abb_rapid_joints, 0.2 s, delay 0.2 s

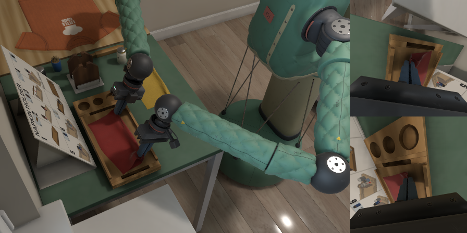R joints 89 24 -93 98 63 -79 -13, 854 40 48, 44 1 -90, -90 -1 -44, 2. L joints 81 50 -82 107 62 -78 -32, 851 245 49, 44 0 -90, 90 1 44, 3. Torso joints 534. Base. Camera 1145 902 1129, -34 -54 -77, -88 46 6
T_ROB_R: MoveAbsJ [89.3,24.4,-93.4,98.2,63.0,-79.3,-13.2], vmax, fine, tool0;
T_ROB_R: g_MoveTo 1.6;
T_ROB_L: MoveAbsJ [80.9,50.3,-82.4,106.8,62.2,-77.7,-31.6], vmax, fine, tool0;
T_ROB_L: g_MoveTo 3.0;
Set_torso [533.9];
Set_base [0.0,0.0,0.0];

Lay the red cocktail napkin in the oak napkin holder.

T_ROB_R: MoveAbsJ [89.3,24.3,-93.4,97.9,63.0,-79.3,-13.4], vmax, fine, tool0;
T_ROB_R: g_MoveTo 0.0;
T_ROB_L: MoveAbsJ [80.9,50.3,-82.4,106.7,62.2,-77.7,-31.7], vmax, fine, tool0;
T_ROB_L: g_MoveTo 2.7;
Set_base [0.1,0.0,0.0];
